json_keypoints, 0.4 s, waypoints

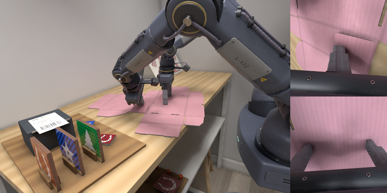R 480 -61 15, 1 0 -100, -15 99 0, 100. L 559 56 30, 10 -63 -77, -11 76 -64, 0. Base. Camera 227 693 303, 42 -85 -33, -91 -42 -6
{"right": {"points": [479.0, -60.8, 134.8, 488.5, -119.9, 14.8, 470.9, -1.5, 14.8]}, "left": {"points": [547.4, 131.8, 121.7, 558.2, 63.3, 23.3, 560.4, 48.1, 36.1]}, "base": [0.0, 0.0, 0.000]}

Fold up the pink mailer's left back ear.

{"right": {"points": [479.1, -61.1, 122.1, 488.4, -120.6, 2.3, 470.8, -1.9, 2.0]}, "left": {"points": [542.2, 170.2, 155.6, 552.8, 101.6, 57.2, 555.1, 86.4, 70.1]}, "base": [0.1, 0.0, 0.000]}
